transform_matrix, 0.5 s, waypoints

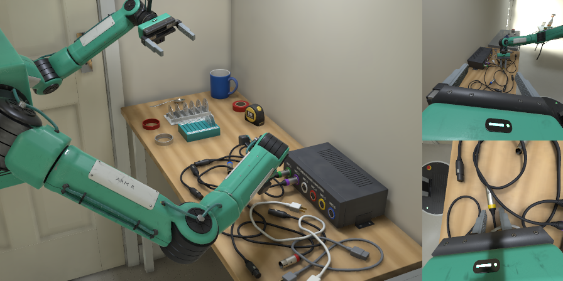R 653 -173 28, -11 44 -89, 97 24 0, 29. L 654 227 347, 22 -93 -27, -97 -18 -19, 110. Camera -27 -1276 918, 41 77 -48, 88 -47 -1
right matrix: -0.212 0.971 -0.107 0.653 0.867 0.237 0.439 -0.173 0.452 0.000 -0.892 0.028; gripper: 0.029
left matrix: -0.129 -0.966 0.225 0.654 -0.308 -0.177 -0.935 0.227 0.943 -0.190 -0.275 0.347; gripper: 0.110

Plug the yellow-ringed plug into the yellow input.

right matrix: -0.207 0.972 -0.109 0.649 0.867 0.234 0.439 -0.156 0.453 -0.003 -0.892 0.015
left matrix: -0.130 -0.966 0.225 0.654 -0.308 -0.177 -0.935 0.227 0.942 -0.191 -0.275 0.347
